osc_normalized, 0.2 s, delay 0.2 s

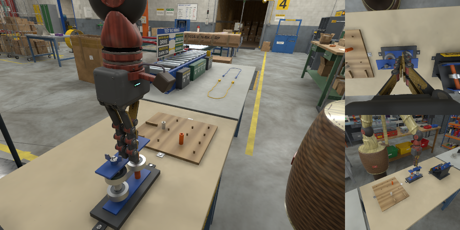R 428 450 149, 1 1 -100, -35 94 0, 0. Base. Camera 145 611 396, 63 -63 -45, -70 -72 3

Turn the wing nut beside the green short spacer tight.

[0.054, 0.114, -0.004, 0.000, 0.000, 0.000, 0.99, 0.000, 0.000, 0.000]
